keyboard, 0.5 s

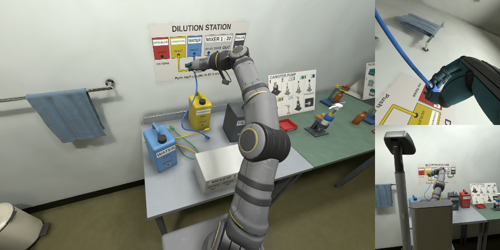R 25 233 657, -28 42 86, -96 -12 -26, 13, tips 13 25 104, 20 49 106, 6 52 105. Base. Camera 658, 0 65 76, 100 0 0

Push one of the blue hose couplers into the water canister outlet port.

> d3 x13 B -34 -113 -0.1
